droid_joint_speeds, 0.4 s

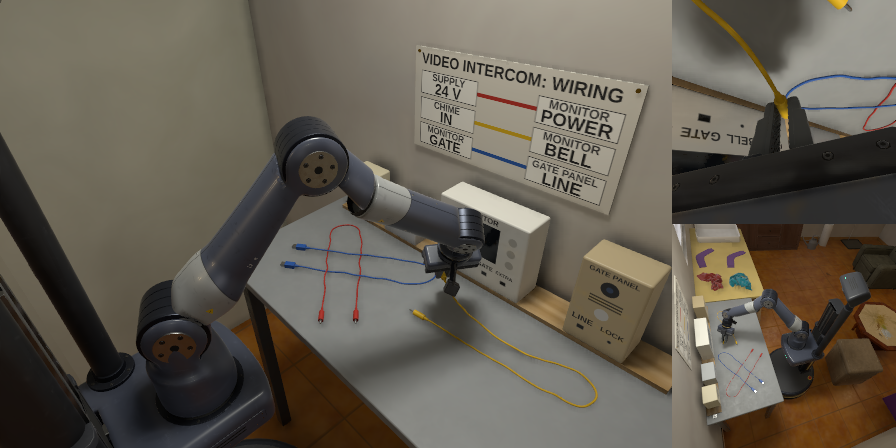R joints 24 51 72 36 56 -99, 612 -127 77, 29 39 -87, -82 58 -1, 11. Torso joints 472. Base. Camera -36 -611 768, 49 66 -56, 77 -64 -8

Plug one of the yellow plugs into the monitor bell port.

[-0.21, -0.25, 0.44, -0.01, -0.86, 1.23, 1.00, 0.000, 0.000, 0.000, 0.000]
